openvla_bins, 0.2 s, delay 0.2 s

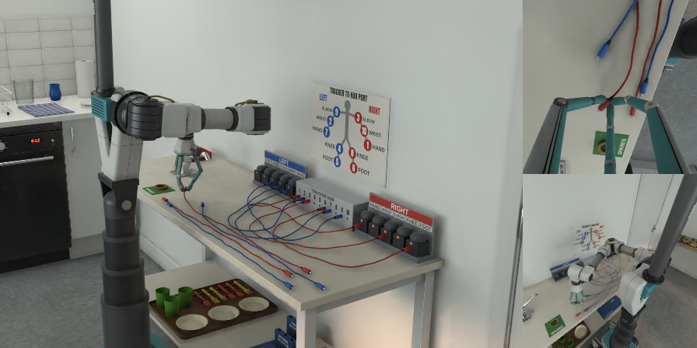R -291 55 2566, -6 93 36, -98 1 -20, 8, tips 0 -15 199, 5 5 198, -7 5 198. Base. Camera 838, 0 -96 -29

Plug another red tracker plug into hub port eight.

159 115 121 130 158 136 0 128 128 128 128 128 128 128 128 128 128 128 128
